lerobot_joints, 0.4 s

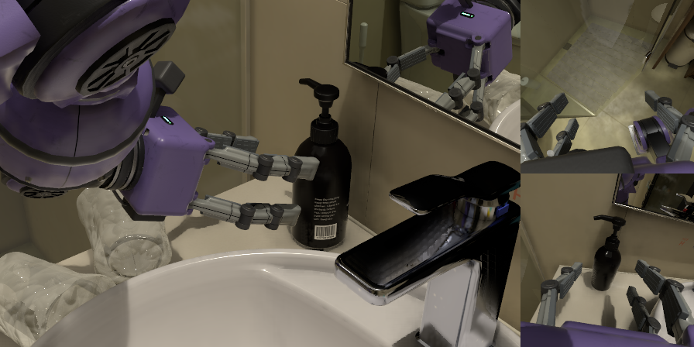R joints -39 138 39 102 33 -75 -47, 669 -502 916, 56 -74 -37, -79 -61 1, 92. L joints -38 7 -10 144 -1 -32 2, 219 206 669, 66 0 -75, -2 -100 -2, 128. Torso joints 341. Camera -20 -578 1365, 83 10 -55, 12 -99 0
{"right_j1.pos": -39.0, "right_j2.pos": 138.0, "right_j3.pos": 38.6, "right_j4.pos": 102.5, "right_j5.pos": 33.5, "right_j6.pos": -74.9, "right_j7.pos": -47.2, "right_grip.pos": 72, "left_j1.pos": -38.4, "left_j2.pos": 6.6, "left_j3.pos": -9.9, "left_j4.pos": 143.7, "left_j5.pos": -0.8, "left_j6.pos": -31.7, "left_j7.pos": 2.1, "left_grip.pos": 100, "t1.pos": 340.9}

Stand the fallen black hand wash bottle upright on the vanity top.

{"right_j1.pos": -33.5, "right_j2.pos": 135.2, "right_j3.pos": 41.0, "right_j4.pos": 112.2, "right_j5.pos": 35.7, "right_j6.pos": -83.9, "right_j7.pos": -49.7, "right_grip.pos": 72, "left_j1.pos": -38.4, "left_j2.pos": 6.6, "left_j3.pos": -9.8, "left_j4.pos": 143.8, "left_j5.pos": -0.8, "left_j6.pos": -31.8, "left_j7.pos": 2.1, "left_grip.pos": 100, "t1.pos": 340.8}
